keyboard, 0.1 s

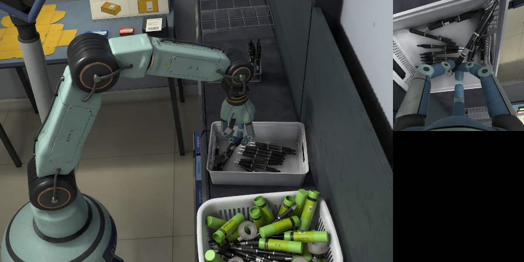R 47 912 901, 3 100 1, -68 1 73, 6, tips 0 -17 147, 7 5 145, -6 6 146. Base. Camera 1012, -6 69 72, 100 8 0

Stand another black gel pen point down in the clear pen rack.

> r2 x6
